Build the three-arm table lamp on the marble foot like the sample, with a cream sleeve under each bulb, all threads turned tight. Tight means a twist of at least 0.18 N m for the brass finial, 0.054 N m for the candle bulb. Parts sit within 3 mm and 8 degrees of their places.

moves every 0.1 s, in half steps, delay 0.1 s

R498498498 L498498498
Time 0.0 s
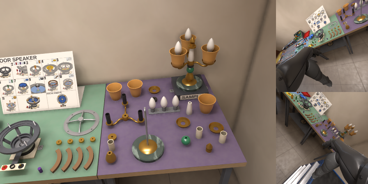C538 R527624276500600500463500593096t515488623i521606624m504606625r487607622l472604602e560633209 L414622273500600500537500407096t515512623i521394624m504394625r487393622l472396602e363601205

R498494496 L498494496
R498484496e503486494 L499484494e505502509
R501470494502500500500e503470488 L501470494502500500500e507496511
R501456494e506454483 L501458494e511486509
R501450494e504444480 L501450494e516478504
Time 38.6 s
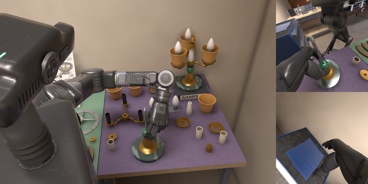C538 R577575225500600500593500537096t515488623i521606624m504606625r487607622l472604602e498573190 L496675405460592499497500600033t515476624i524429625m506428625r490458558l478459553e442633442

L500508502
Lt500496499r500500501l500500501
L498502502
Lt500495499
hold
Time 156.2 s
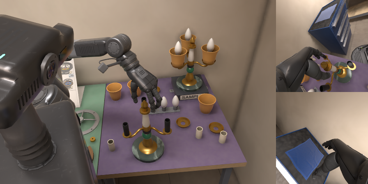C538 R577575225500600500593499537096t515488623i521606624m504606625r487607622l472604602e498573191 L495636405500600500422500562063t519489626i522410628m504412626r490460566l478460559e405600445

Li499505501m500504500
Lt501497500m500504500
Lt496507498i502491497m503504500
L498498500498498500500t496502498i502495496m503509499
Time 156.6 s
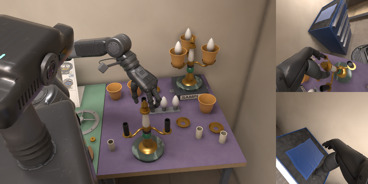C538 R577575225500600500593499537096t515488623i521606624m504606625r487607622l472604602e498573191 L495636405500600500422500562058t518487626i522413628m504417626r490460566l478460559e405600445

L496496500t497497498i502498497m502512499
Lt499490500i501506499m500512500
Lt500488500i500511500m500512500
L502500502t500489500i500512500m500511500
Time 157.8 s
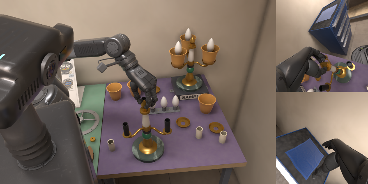C538 R577575225500600500593499537096t515488623i521606624m504606625r487607622l472604602e498573191 L494635405500600500421500562018t516468624i523436624m506435625r490460564l479460558e404601444

Lt502474490i499508497m499517493r500500497
L502500500500504500500i499508498m499518493r500500497l500500498
L502504502500516500500t502474489l500500498
L504508502500532500500t503470487i499509498m500519492r500500497l500500498
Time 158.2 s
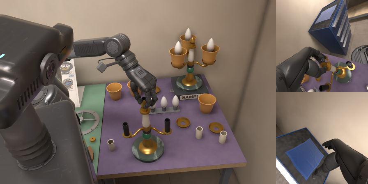C538 R577575225500600500593499537096t515488623i521606624m504606625r487607622l472604602e498573191 L494635405500600500424501565016t516468624i523437624m505435626r490460561l479460555e405600445

L504512502500540500500i499509497l500499498
L502512502500542502500r500499497l500499498
L502510502500542502500t499471487l500499498
L502510502500544502500
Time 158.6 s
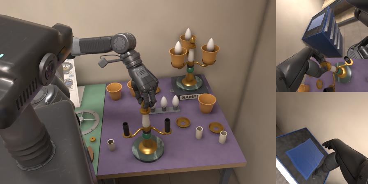C538 R577575225500600500593499537096t515488623i521606624m504606625r487607622l472604602e498573191 L494635405500600500444500583015t520467624i523437624m504437625r491459558l479459552e410598446

L502510500500544500500t496472488r499499499l500499499
L500510500500544500500
L500510500500544500500t493472488i498510497r499499499l500499499
L502510500500544502500
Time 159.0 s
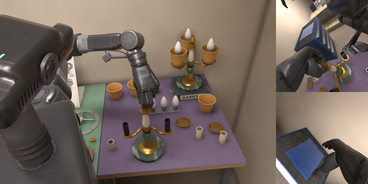C538 R577575225501600500593499537096t515488623i521606624m504606625r487607622l472604602e498573191 L494636405501600500471501596015t521467623i523437624m504437625r490458557l478458551e417597448

L502510500500544502500t492473488i499510497m501516493r500499499
L502510500500542502500
L500510500500534500500t490473488
L500508500500524500500
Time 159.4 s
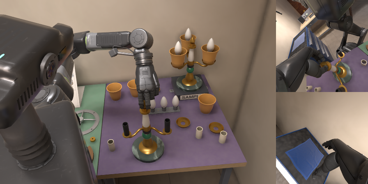C538 R577575225500600500593499537096t515488623i521606624m504606625r487607622l472604602e498573191 L494636405501600500497500600014t521467623i524437624m504438625r490457556l478458551e424595449

L500508500500518500500
L500510500500516502500t489474488i498509497r500499500
L502510500500516502500
L502510500500518502500t488474488
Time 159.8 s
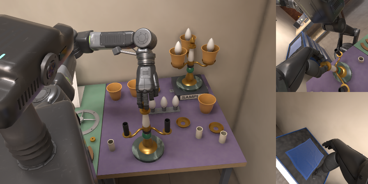C538 R577575225500600500593499537096t515488623i521606624m504606625r487607622l472604602e498573191 L494636405500600500508500600014t521467623i523437624m504438625r490457556l478458551e427595449

L502510500500526500500
L502510500500536500500t487473488
L502508500500542500500
L502508500500542502500
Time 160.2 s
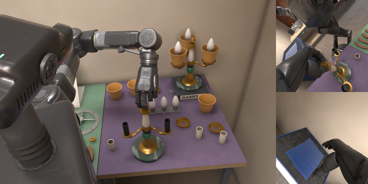C538 R577575225500600500593499537096t515488623i521606624m504606625r487607622l472604602e498573191 L494636406501600500529500596015t520467623i523437624m504437625r490457556l478458551e433594449

L502510498500528502500
Lt486473488m502517492
hold
hold
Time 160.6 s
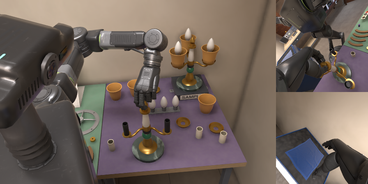C538 R577575225500600500593499537096t515488623i521606624m504606625r487607622l472604602e498573191 L495636406500600500539500592015t520467623i523437624m505437625r490457556l478458551e436594449

L502500500500486500500t491477491i499507498m500513495
L502500500498472500500t495491497i500503499m500505498
L500498500498464500500t501500500i500499500m499500500
L502494500498464500500t501501500i500498500m500500499
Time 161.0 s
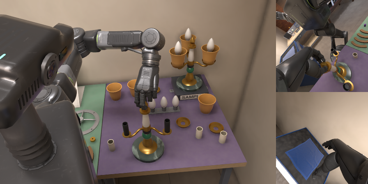C538 R577575225500600500593499537096t515488623i521606624m504606625r487607622l472604602e498573191 L494635406500600500525500597017t519469624i524437624m505436626r490457556l478458551e432594449

L502494500500476500500t501501500i499498500m500499499
L502496500500490500500t500501499i500497500m500499499
Lt499506500i500495501m500494500r500501501l500500501
Lt497510500i500490501m500491500r500502503l500502504
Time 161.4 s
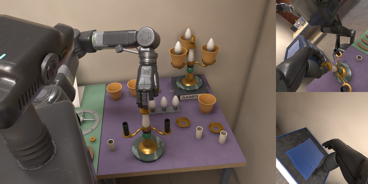C538 R577575225500600500593499537096t515488623i521606624m504606625r487607622l472604602e498573191 L495635405500600500514500599023t520471623i523433624m505433625r490457556l478458551e429595449

Lt496509501i500492501m501493500r500503504l500501503
Li500496500m501496500r500501506l500501504
Lr500501504
Lt499501500l501502504
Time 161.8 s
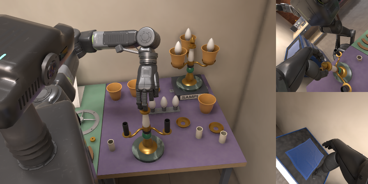C538 R577575225500600500593499537096t515488623i521606624m504606625r487607622l472604602e498573191 L495635405500600500514500599039t516480624i523426625m506426625r490459562l478459556e429595449

L500496502t499503500i500498500m500498500r500500502
L500478502500498500500t499508500i500492500m500492500r500500502l501501503
L504460502500496500500t499513500i500487500m500487500r500500502
L515460506500484500500t500516500i500484500m500484500r500500502
